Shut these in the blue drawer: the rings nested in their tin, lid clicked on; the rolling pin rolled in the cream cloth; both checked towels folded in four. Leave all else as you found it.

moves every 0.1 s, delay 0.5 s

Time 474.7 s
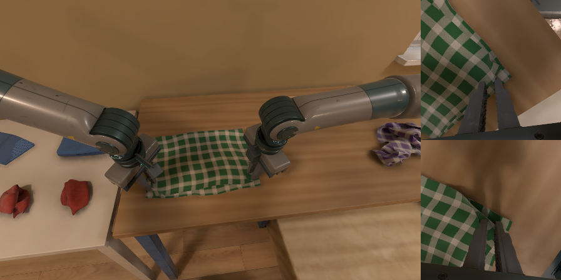C546 R534632337498599517541517410018e619555329 L455632328498598518452515413021e380530314 E494546

hold
hold
hold
hold
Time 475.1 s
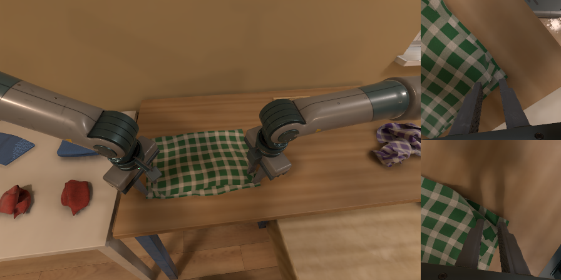C546 R534632335498599517541516410024e620555328 L455632326498598517452514413028e379530313 E494546

hold
L501500499
hold
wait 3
R502499498 L499499498
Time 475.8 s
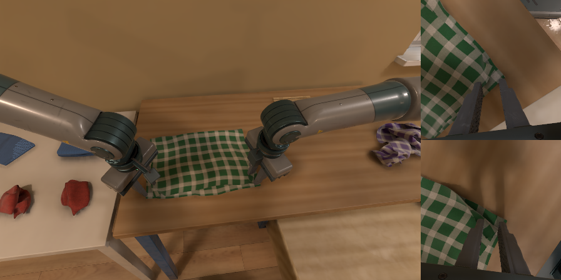C546 R535632335498599517541516410024e620555328 L454632326498598517452514413028e378530313 E494546

R504499498500499500500 L498498497
R509499497499498499500 L495497494499499500500
R512498496499497499500 L493496492498498500500
R514496496498497499500 L492494490498498499500
R515494496498497499500e516493489 L492492491498498499500
R514491498498497499500e513491490 L493489492498498499500
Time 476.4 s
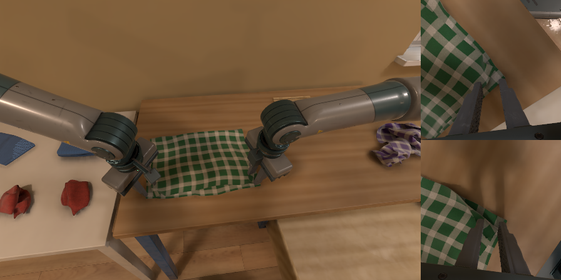C546 R535632335498599517541516410024e620555328 L454632326498598517452514413028e379531313 E494546

R513488498498497499500e513491490 L494487495497497500500
R510485499498497500500e509490491 L495485496497497500500
R508484500498497500500 L496485498
R507482501498497499500 L497484498498498499500
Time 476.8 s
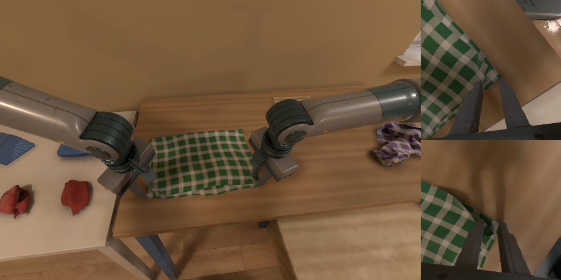C546 R539632334498599515544515411024e625554325 L452631324498599516454513412028e375530310 E494546

R507482501497496499500 L497484498498498499500
R506483501 L497485499497498499500e496489493
R505484501498497499500 L497487499497498500500
R504487501498498499500 L497489499498498500500
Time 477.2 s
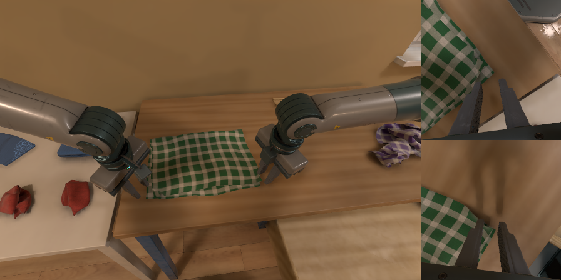C546 R543628334498599513547512412024e628550322 L450627322498599513456511411028e373527308 E494546

R504491500499498499500 L498492499
hold
R501497499
hold
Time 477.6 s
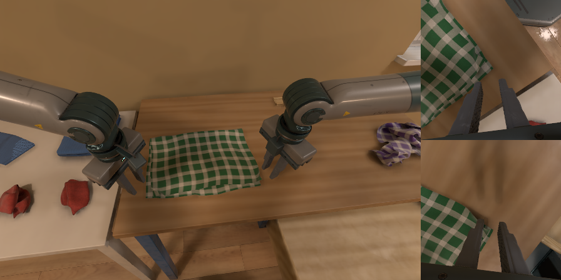C546 R545622334498599510550510414024e630547320 L449622322499599510458509410028e372523305 E494546

hold
hold
R499499500 L500499499500499500500
R499499501500499500500 L501499499500498500500
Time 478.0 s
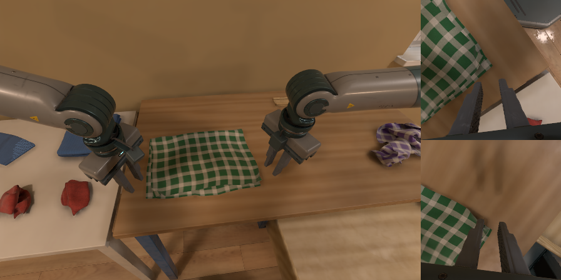C546 R546620335499600509552508415024e631546319 L449620322499600509460507409028e371522304 E494546

R497498503500498500500 L503499499500496500500
R496497505500497500500 L504498499500494500500
R494496508500496500500 L506498499500492499500
R492496510499494500503 L508498499500490499500
R490495512499493500500 L510498499500488499500
R488495515499492500504 L512498499500485499503
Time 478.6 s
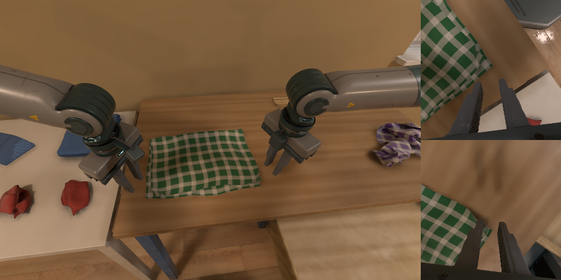C546 R546620335499600509552508415024e630546320 L449620322499600509461507408028e372522305 E494546

R487494517500491499500 L514497499500483499500
R485494520500490499504 L516497499500481499500e518495512
R484493520500489499500 L516497499500480499500e520495512
R483493521500489500500 L516497500500479499500e519494511
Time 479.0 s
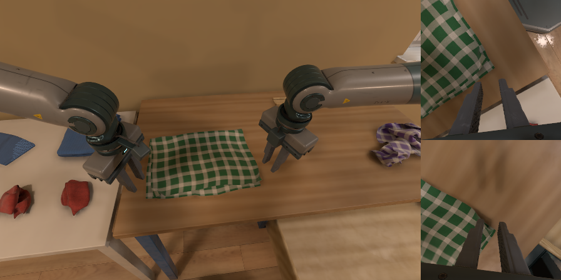C546 R544619337499600508556508417024e629546321 L450619322499600508468508406028e373522306 E494546

R483494521500488500500 L517498500499479499500
R483494521500488500503e481496512 L517498500499479499503
R482495520500489500500e481496512 L517498499500479499500
R482495520500489500500 L517499499500479499500
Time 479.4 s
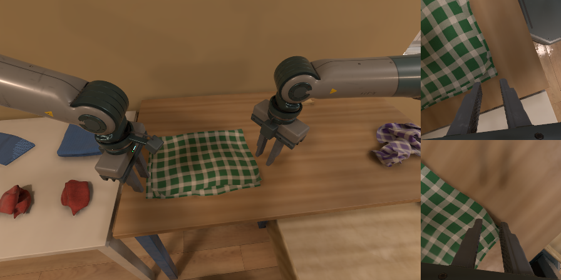C546 R540618343499600507564506423030e625545324 L455619322498600508485508401031e378521309 E494546

R481496519500489499500 L517499499500479498500
R480497519500489499503 L517500499500479498500
R479498519500489499500 L517500500500479499500
R479499519500488500500 L517501500500479499500
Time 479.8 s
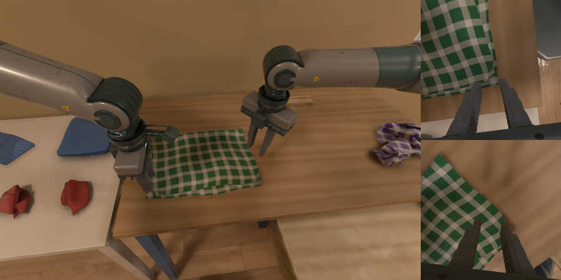C546 R534615351498600506574505433033e618543329 L461618322497600506512507401034e386518313 E494546

R479499518500488500500 L517501500500479499500
R479500517500488500503 L517502499500479499503e518499509
R478500516500489500500 L517502499500479499500e518500509
R477501516500489499500 L517503499500480499500e518501509
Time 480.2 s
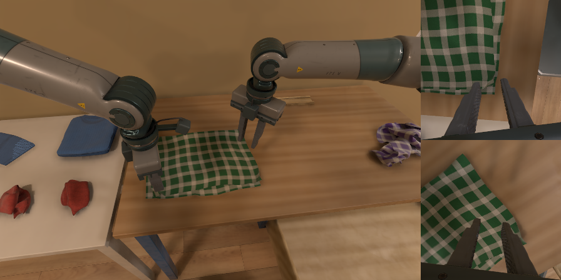C546 R528614357498600505582504443036e610543333 L466618322497600505535506407034e391518317 E494546

R477501516500489499500 L516503500500479498500e516501507
R477502515499489499503 L516504499500479498500
R477502515499489500500 L516504500500479499500
R476502514500489500500 L517505499499480499503
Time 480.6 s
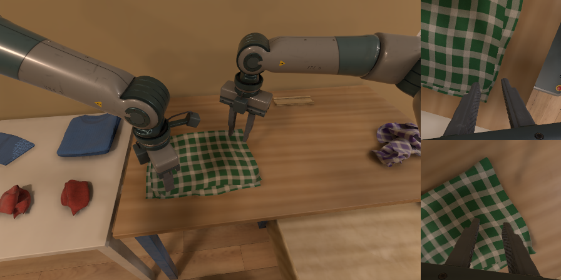C546 R522615364498600504589504455039e603543337 L472619322496600504556506418037e397518320 E494546

R477503515500489500500 L517505500499479499500
R477503515500488500503 L516506499500479499500
R476504514500488500500 L516506500500479499500
R476505513500489500500 L515506500500479499500
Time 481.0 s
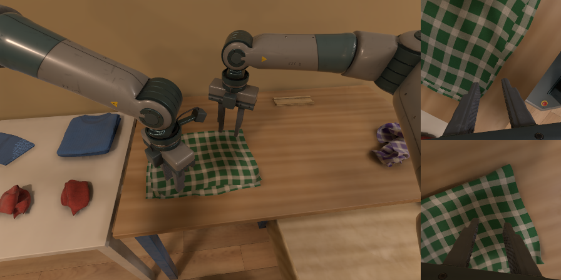C546 R514615369499600503594502466042e595544340 L477620322497600503574504433037e403517322 E494546

R477507512500489499500 L516506499500479498500
R477509512500489499500 L516506499500479498503e515502505
R478511511500489499500 L516506499500480499500e516504506
R479513510500489500504 L515506500500480499500e516503505
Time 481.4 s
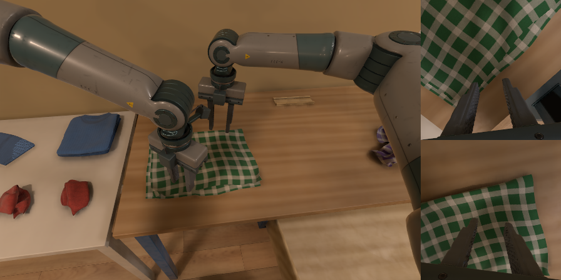C546 R508616373499600502597502477045e588545342 L482622323497600502586503450040e407518324 E494546

R481513508500489500500 L515506500500481499500
R482513507500490500500 L514505500500482499500
R485512505500491500500 L512504500500484499500
R487511504500493500500 L510503499500486499500
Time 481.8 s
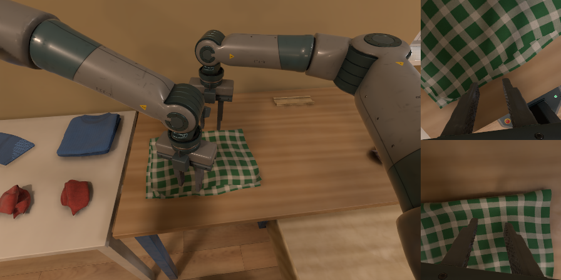C546 R499619378499600501600501491045e577548345 L488624323498600501597502475043e414519326 E494546

R490509503501494500500 L508503499500489499500
R491507502501495500500 L507502499500491499500
R493505502 L505502499500494500500
R496503501500498500500 L503501499500496500500
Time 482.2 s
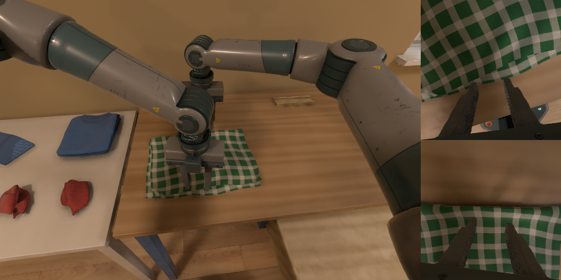C546 R494623381500600500600500502049e571550346 L492626323499600500600501493043e418520327 E494546

L502500499
hold
hold
hold
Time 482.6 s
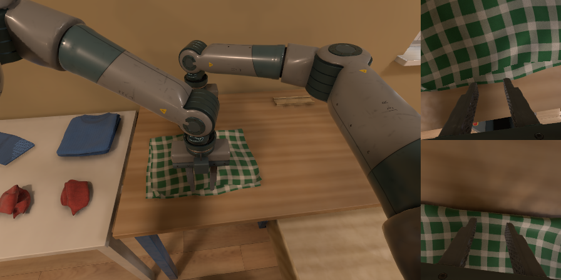C546 R490627383500600500600500510049e566552346 L495627323500600500600500508043e421521328 E494546

R499501499 L500502499
R499504498 L500505500
R499507498 L500508500
R500509497 L500510501
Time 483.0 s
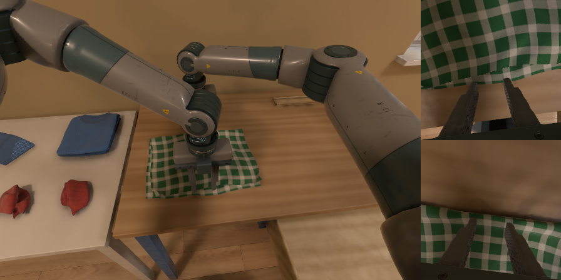C546 R489627383500600500599500511049e566553346 L496627323500600500599500511043e421521328 E494546

R500510497 L500511501
R500510497 L499512501
R499509497 L499511501
R499508497 L499509501
R499508498 L500508500
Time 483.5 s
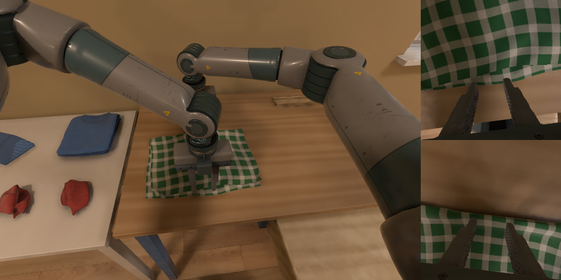C546 R489629383500600500599500511049e565554346 L496629323500600500599500511043e422523329 E494546

R500508498 L500508500
R500508499 L500507499
R500507499 L500506499
L500504499
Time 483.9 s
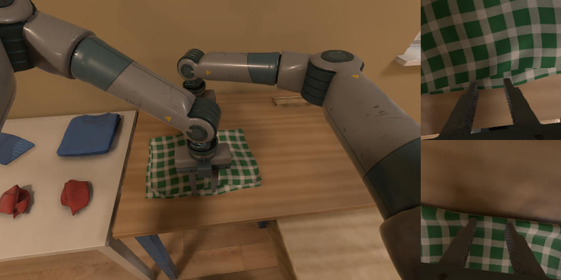C546 R489633382500600500599500511049e565556346 L496633324500600500599500511043e422526330 E494546

hold
hold
hold
hold
